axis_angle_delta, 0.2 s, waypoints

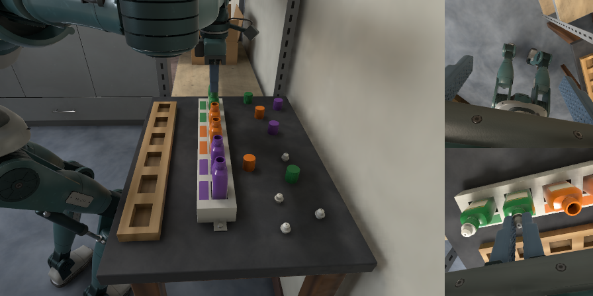R 324 -419 132, 0 0 -100, -79 -62 0, 10. L 398 124 439, 0 0 -100, 0 -100 0, 110. Base. Camera -197 -791 420, 67 44 -60, 56 -83 3

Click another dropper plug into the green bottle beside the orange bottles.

right position: 0.0 0.0 -0.2; rotation: 0.39 0.92 -0.09 0.3; gripper: 2.4
left position: 0.0 0.0 0.0
base: 0.0 0.0 0.0
